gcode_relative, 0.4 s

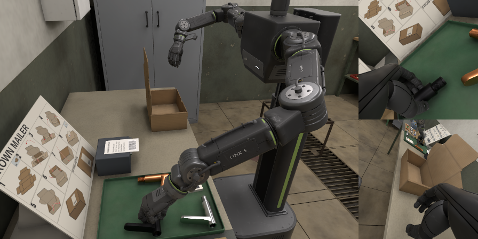R 364 -379 961, 0 1 -100, 50 86 0, 32, tips 12 17 104, 18 62 105, 4 61 105, -11 62 102, -24 63 92. L 579 479 819, 0 0 -100, -100 -3 0, 18, tips 12 -23 104, 20 -53 106, 5 -54 105, -8 -33 51, -18 -33 46. Base. Camera 607 941 1398, -16 -85 -51, -98 18 2

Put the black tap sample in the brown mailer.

T1 G91 G1 X0.3 Y0.3 Z0.0 A0.0 B0.0 C0.0 S31.0
T2 G91 G1 X-3.0 Y-10.5 Z37.2 A0.0 B0.1 C-1.5 S3.4
T2 M100 (ring) 0.2 -0.3 -2.9
T2 M100 (little) -0.3 -1.0 -1.2
